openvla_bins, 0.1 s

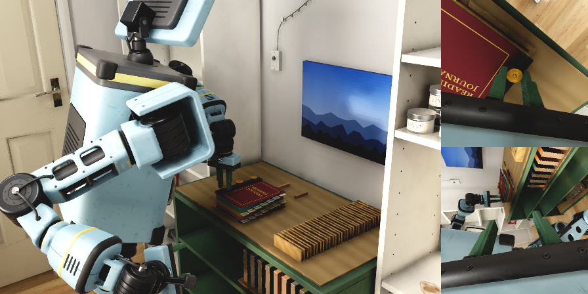R -90 269 1140, 37 -2 93, 18 98 -6, 60. L 15 137 1740, 4 94 34, -83 -16 54, 24. Base. Camera 817, -4 -94 -34

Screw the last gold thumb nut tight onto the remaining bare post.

128 128 128 128 128 128 139 128 129 129 126 86 113 0 128 128 128
